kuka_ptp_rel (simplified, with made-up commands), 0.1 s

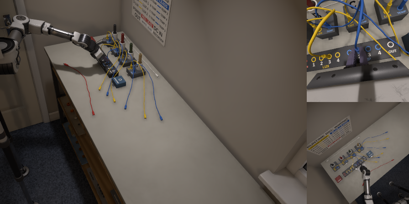R joints -72 92 100 108 -59 -50 -50, 831 154 912, 63 1 -78, 1 -100 0, 11. Torso joints 665. Base. Camera 228 -1294 2047, 42 59 -69, 86 -49 10

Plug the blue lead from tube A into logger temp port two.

PTP_REL {A1 0.09, A2 -0.47, A3 0.31, A4 -0.21, A5 0.52, A6 0.13, A7 -0.05}
GRIP(0.4)
